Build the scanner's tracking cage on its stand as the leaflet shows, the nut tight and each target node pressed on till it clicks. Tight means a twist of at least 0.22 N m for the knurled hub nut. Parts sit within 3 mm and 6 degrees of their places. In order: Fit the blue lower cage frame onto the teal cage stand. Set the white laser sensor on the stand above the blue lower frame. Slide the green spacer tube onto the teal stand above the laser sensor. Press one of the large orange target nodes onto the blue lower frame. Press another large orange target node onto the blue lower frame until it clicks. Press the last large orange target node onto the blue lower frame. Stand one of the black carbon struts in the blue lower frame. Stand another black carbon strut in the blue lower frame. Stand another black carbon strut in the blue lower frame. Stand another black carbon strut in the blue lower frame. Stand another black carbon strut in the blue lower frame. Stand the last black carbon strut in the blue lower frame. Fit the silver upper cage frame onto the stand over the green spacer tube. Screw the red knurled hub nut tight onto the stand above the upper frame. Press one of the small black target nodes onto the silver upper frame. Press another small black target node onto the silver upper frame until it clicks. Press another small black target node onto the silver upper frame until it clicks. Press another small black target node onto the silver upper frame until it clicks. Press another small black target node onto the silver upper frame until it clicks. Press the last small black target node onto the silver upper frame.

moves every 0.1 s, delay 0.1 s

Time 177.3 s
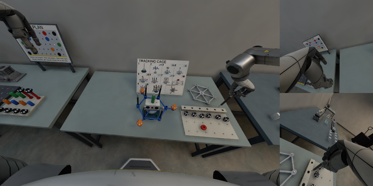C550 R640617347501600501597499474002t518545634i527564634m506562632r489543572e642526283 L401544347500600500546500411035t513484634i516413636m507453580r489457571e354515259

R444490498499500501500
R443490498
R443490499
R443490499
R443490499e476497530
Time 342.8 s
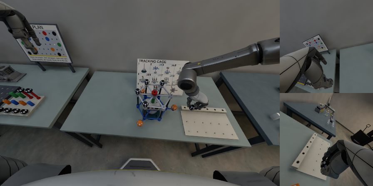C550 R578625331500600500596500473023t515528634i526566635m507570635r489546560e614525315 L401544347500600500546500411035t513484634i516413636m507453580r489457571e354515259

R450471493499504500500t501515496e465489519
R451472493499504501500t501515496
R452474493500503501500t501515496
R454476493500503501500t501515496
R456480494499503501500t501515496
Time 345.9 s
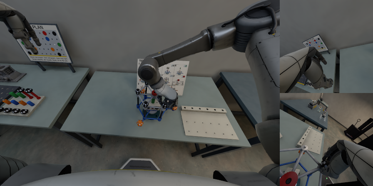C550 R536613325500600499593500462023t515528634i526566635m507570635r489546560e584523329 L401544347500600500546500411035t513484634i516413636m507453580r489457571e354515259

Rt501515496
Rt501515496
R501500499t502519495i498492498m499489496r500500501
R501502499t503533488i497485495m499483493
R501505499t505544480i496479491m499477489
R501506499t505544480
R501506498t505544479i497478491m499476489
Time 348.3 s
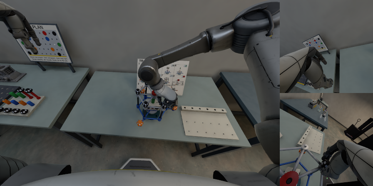C550 R536614325500600499592500462028t515526634i529566635m512574635r489546560e584524329 L401544347500600500546500411035t513484634i516413636m507453580r489457571e354515259

Rt499494500i498513500m497507500r500497507
Rt500498501i497508501m497503501r500499506
R501498499m498499501r500500505
R501491499
R503482499500499500500m499499500r500500502
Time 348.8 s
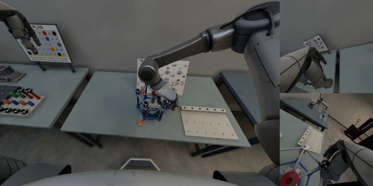C550 R537613325500600499593500462045t514520634i526581636m508581636r489544570e584523329 L401544347500600500546500411035t513484634i516413636m507453580r489457571e354515258

R509470501500496500500
R516461504500493500500
R524456506500489500500e519460479
R530455508500486500500e521454473
R533456510500484500500e526459469
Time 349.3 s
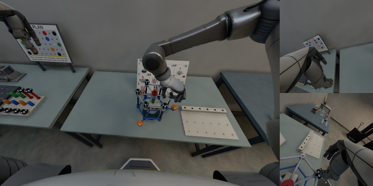C550 R544595328499600499597500474044t514520634i526581636m507581636r489544571e594506319 L401544347500600500546500411035t513484634i516413636m507453580r489457571e354515258

R536458511500483499500e527460465
R538460512501482499500e529467463
R539460512501482499500e534477463
R540461512500482499500e537486462
R540461513500481499500
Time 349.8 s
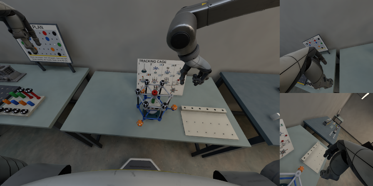C550 R562574334499600499600501505044t514520634i526581636m507581636r489544571e611492300 L401544347500600500546500411035t513484634i516413636m507453580r489457571e354515259

R540462513501481499500
R540462513501481499500
R540462512501481499500
R538462512501482500500
R534467510501484500500
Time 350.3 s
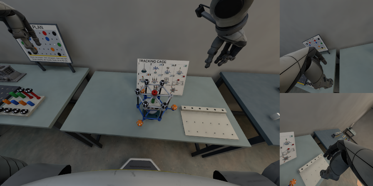C550 R582554341500600499592501538044t514520634i526581636m507581636r489544571e629492279 L401544347500600500546500411035t513484634i516413636m507453580r489457571e354515259

R528474509501487499500
R519482506501491499500e508501485
R511488504501495500500
R506494501
R503497500501499500500
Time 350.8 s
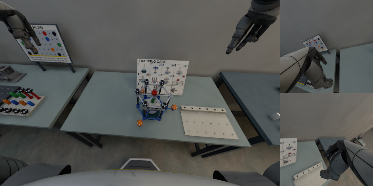C550 R593544345499600500584501554044t514520634i526581636m507581636r489544571e634493270 L401544347500600500546500411035t513484634i516413636m507453580r489457571e354515259

R501498499
hold
hold
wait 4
R499499498
hold
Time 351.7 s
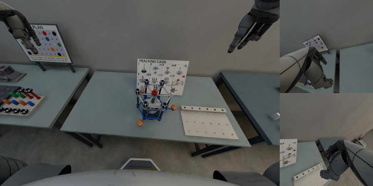C550 R593544345500600500584500554044t514520634i526581636m507581636r489544571e634493270 L401544347500600500546500411035t513484634i516413636m507453580r489457571e354515259

hold
R501500499
hold
B500502503
B501505509
B502509517
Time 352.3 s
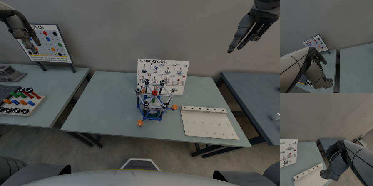C550 R593544345499600500584500554044t514520634i526581636m507581636r489544571e633493270 L401544347500600500546500411035t513484634i516413636m507453580r489457571e353515259

B503513524
B503518531
B503522538
R497498498500500499500 B504525544
B505528550
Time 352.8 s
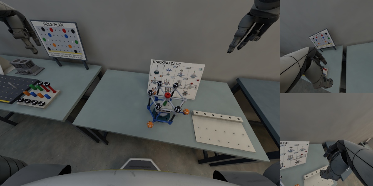C550 R593544345500600500584500554044t514520634i526581636m507581636r489544571e634493270 L401544347500600500546500411035t513484634i516413636m507453580r489457571e354515259

B505531557
B505535562
B505538567
B505540571
B506542576
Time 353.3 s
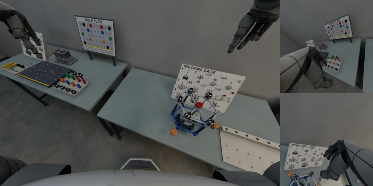C550 R593544345500600500584500554044t514520634i526581636m507581636r489544571e633493270 L401544347500600500546500411035t513484634i516413636m507453580r489457571e353515258

B506544579
B506547582
B506548584
B506549587
B506549588
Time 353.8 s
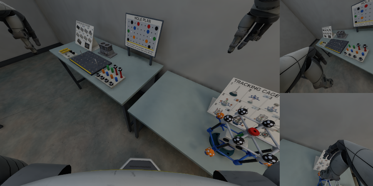C550 R593544345500600500584500554044t514520634i526581636m507581636r489544571e634493269 L401544347500600500546500411035t513484634i516413636m507453580r489457571e354515258

B506550589
B506550589
B506550589
B506549587
B506548585
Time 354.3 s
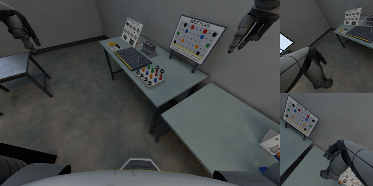C550 R593544345500600500584500554044t514520634i526581636m507581636r489544571e634493270 L401544347500600500546500411035t513484634i516413636m507453580r489457571e354515258

B506547584
B506545581
B505543577
B505542573
B505539569
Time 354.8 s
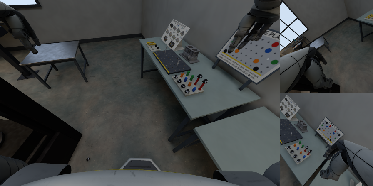C550 R593544345500600500584500554044t514520634i526581636m507581636r489544571e634493270 L401544347500600500546500411035t513484634i516413636m507453580r489457571e354515258

B505536565
B505533559
B505530553
B504526547
B504522541
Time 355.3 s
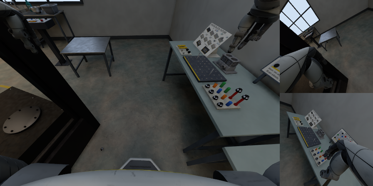C550 R593544345500600500584500554044t514520634i526581636m507581636r489544571e634493270 L401544347500600500546500411035t513484634i516413636m507453580r489457571e355515258

B503519534
B503515527
B502511520
B501507513
hold
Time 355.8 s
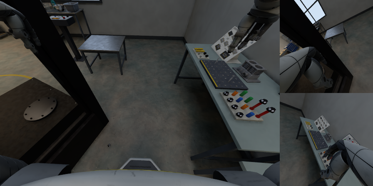C550 R593544345500600500584500554044t514520634i526581636m507581636r489544571e635493270 L401544347500600500546500411035t513484634i516413636m507453580r489457571e355515259

hold
hold
hold
hold
hold
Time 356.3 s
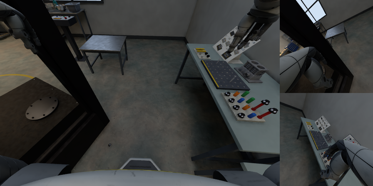C550 R593544345500600500584500554044t514520634i526581636m507581636r489544571e634493270 L401544347500600500546500411035t513484634i516413636m507453580r489457571e354515259

hold
hold
hold
R501500499
R501502499 L500502499
R500505499e499506502 L500506499e500507503
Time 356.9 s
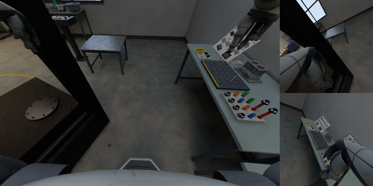C550 R593544345500600500584500554044t514520634i526581636m507581636r489544571e634493270 L401544347500600500546500411035t513484634i516413636m507453580r489457571e354515259

R500509498e499511501 L500509499e500511503
R500513498e499514501 L500512499e501515503
R500515499e499516501 L501514499e500517502
R500518499e499520502 L501518498e500520502
R501521499e500522502 L501521498e500522502
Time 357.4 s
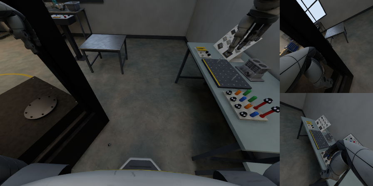C550 R593544345500600500584500554044t514520634i526581636m507581636r489544571e634494270 L401544347500600500546500411035t513484634i516413636m507453580r489457571e354516259

R501524499e500522502 L500524499e500522501
R500526498e500523502 L500526499e500522501
R500525498e500523502 L500524499e500523501
R500523498e500522502 L500523498e500523502
R501520499e499520502 L501519498e500521503
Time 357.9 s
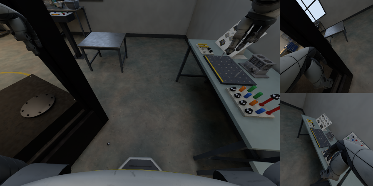C550 R593545345500600500584500554044t514520634i526581636m507581636r489544571e634495271 L401546347500600500546500411035t513484634i516413636m507453580r489457571e354517259

R501519499e499520502 L501519498e500520502
R500518499e499520501 L501518499e501520503
R500520498e499521501 L500520499e501522503
R500521499e499522501 L500520499e500523503
R500522499e500523502 L500522499e500523502
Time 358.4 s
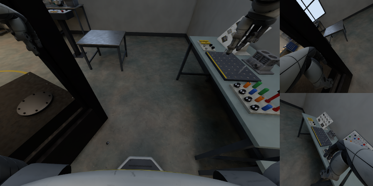C550 R593545345500600500584500554044t514520634i526581636m507581636r489544571e634495271 L401546347500600500546500411035t513484634i516413636m507453580r489457571e354517259

R500521499e499522502 L500521499e500522502
R501522498e500522501 L500522499e500522502
R501521498e499521501 L501521498e500522502
R501520499e499521501 L501520498e500522502
R500519499e499521502 L500519499e500522503
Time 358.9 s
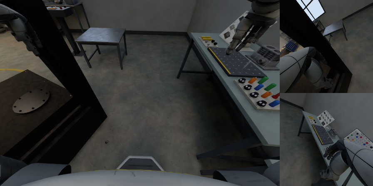C550 R593546345500600500584500554044t514520634i526581636m507581636r489544571e634495271 L401546347500600500546500411035t513484634i516413636m507453580r489457571e354517259

R500520499e499521502 L500519499e500521503
R500520499e499521502 L500520499e500520502
R500520499e499521501 L501520499e500521502
R500522498e499522501 L501522499e500522502
R500522499e499522501 L500521499e500523502
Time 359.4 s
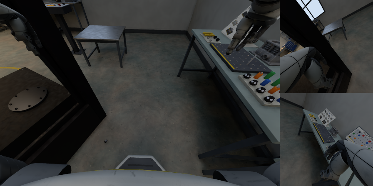C550 R593545345500600500584500554044t514520634i526581636m507581636r489544571e634495271 L401546347500600500546500411035t513484634i516413636m507453580r489457571e354517259

R501522499e500523502 L500521499e500523502
R501521499e500522502 L500521498e500522502
R500520499e500521501 L501520499e500521502
R500519499e499521501 L500519499e500521502
R500521499e499522501 L500520499e500522502
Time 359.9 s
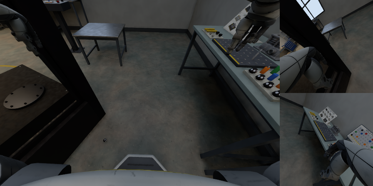C550 R593545345500600500584500554044t514520634i526581636m507581636r489544571e634495271 L401546347500600500546500411035t513484634i516413636m507453580r489457571e354517259

R501522499e500522501 L500522499e500523502
R500521498e499521501 L501520499e500522502
R500520498e499521501 L501520499e500522502
R500520499e499522501 L500520498e500522502
R501521499e500523502 L500522499e500523502
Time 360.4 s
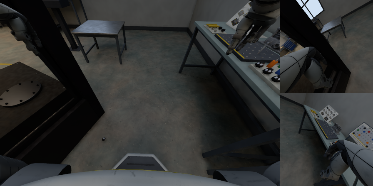C550 R593545345500600500584500554044t514520634i526581636m507581636r489544571e634495271 L401545347500600500546500411035t513484634i516413636m507453580r489457571e354517259

R500521499e500522502 L500520499e500522502
R500521499e499521501 L500521499e500521502
R500521499e499521501 L500520499e500521502
R501521499e499521501 L500521499e500522502
R501520499e499521501 L501520499e500521502
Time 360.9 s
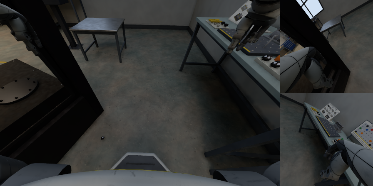C550 R593545345500600500584500554044t514520634i526581636m507581636r489544571e634495271 L401545347500600500546500411035t513484634i516413636m507453580r489457571e354517259

R500521499e499522501 L501521499e500522502
R500520499e499522501 L500520499e500523502
R500518499e499522501 L500518499e500522503
R500514499e499520501 L500514499e501520503
R500511499e499515501 L500511499e501515503
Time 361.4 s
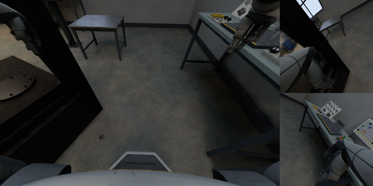C550 R593544345500600500584500554044t514520634i526581636m507581636r489544571e634494271 L401545347500600500546500411035t513484634i516413636m507453580r489457571e354516259

R501508499e499509501 L500507499e500510502
R501505499e500505501 L501504499e500505502
R500502499
hold
L500500499
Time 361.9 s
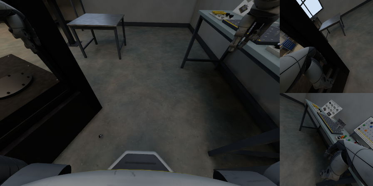C550 R593543345500600500584500554044t514520634i526581636m507581636r489544571e634493271 L401544348500600500546500411035t513484634i516413636m507453580r489457571e354515260

hold
hold
R501501499 L500501499
R501505499e500506501 L500505499e500506501
R500513499e499513501 L500512499e500514502
R500520499e499520501 L500520499e500521502
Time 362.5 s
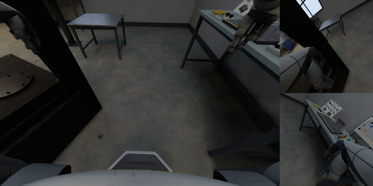C550 R593544345500600500584500554044t514520634i526581636m507581636r489544571e634493271 L401544348500600500546500411035t513484634i516413636m507453580r489457571e354515259

R500525499e500523502 L500525499e500523501
R500526499e500524502 L500526499e500522500
R500525499e500523502 L500524499e500523501
R500522499e500522501 L501521499e500523502
R500520499e500521501 L501520499e500522502
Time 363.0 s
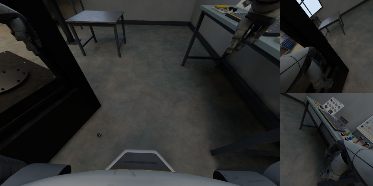C550 R593545345500600500584500554044t514520634i526581636m507581636r489544571e634494271 L401546347500600500546500411035t513484634i516413636m507453580r489457571e354516259

R501520499e500521501 L500520499e500521501
R501520499e500521501 L500520499e500521501
R500520499e499521501 L500520499e500521502
R500519499e499521501 L501518499e501521502
R500514499e498519500 L500513499e501520503
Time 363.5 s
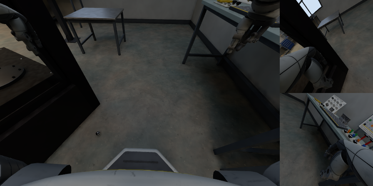C550 R593545345500600500584500554044t514520634i526581636m507581636r489544571e634494271 L401545347500600500546500411035t513484634i516413636m507453580r489457571e354515259

Re499511500 L500506499e501513503
hold
hold
hold
hold
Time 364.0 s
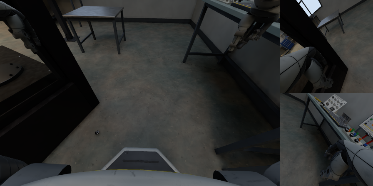C550 R593543345500600500584500554044t514520634i526581636m507581636r489544571e634493271 L401544347500600500546500411035t513484634i516413636m507453580r489457571e354515259

L503507503499500501500i500502500
L506517507499500502500t500496500i500505500
L509530512498500503500
L511539515497501504500
L514547517496501505500t500498500i501505499
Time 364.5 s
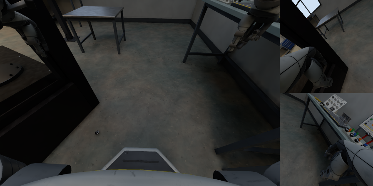C550 R593543345500600500584500554044t514520634i526581636m507581636r489544571e634493271 L404555352496600497546499411029t513481634i516418636m507453580r489457571e355518267

L515551518496501506500t500490499i501512498m500500498r500500498
L514553517496501506500t500500501i500499500m500500501r500500501e510519539
L513554516496500506500m500500501r500500501
L513554514496500506500t499504500
L512555513496501506500
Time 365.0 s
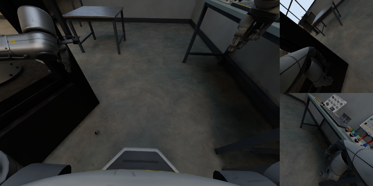C550 R593543345500600500584500554044t514520634i526581636m507581636r489544571e634493271 L410583360485598488546496411027t514480634i516419635m507453580r489457571e359529287

L512555512496501507500
R500500499 L511556510496501507500e517530533
L510557507496501507500
L508557505496501506500
L507557503496501506500
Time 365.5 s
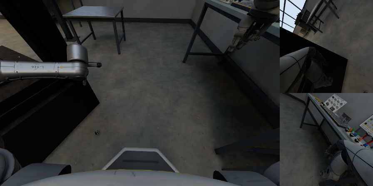C550 R593544345500600500584500554044t514520634i526581636m507581636r489544571e634493270 L415612365473594480545494411028t514480634i516418635m507453580r489457572e367545302

L507557501496501507500e518533521
L505558498495500507500e520533520
L504557495495500507500e519534516
L502557492496501507500e518536512
L501557490496501507500e517535509
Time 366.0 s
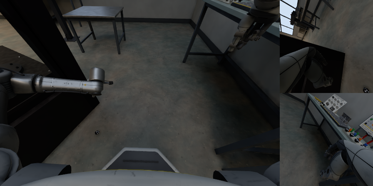C550 R593544345500600500584500554044t514520634i526581636m507581636r489544571e634493270 L417642363462588472545491411028t514480634i516418635m507453580r489457572e376563311

L500556487496501507500e516535506
L499555484496501506500e516534504
L497554480496501506500
L496553479496501507500
L496553478496501507500
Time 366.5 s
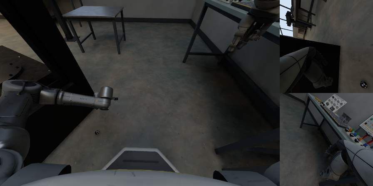C550 R593544345500600500584500554044t514520634i526581636m507581636r489544571e634493270 L416670355451580465545489411028t514480634i516418635m507453580r489457572e385581313

L496554477495501506500e519535497
L496553477496501506500e521534497
L496552478496501506500e522535495
L496551480496501506500e523536493
L496550481497501506500e524535491
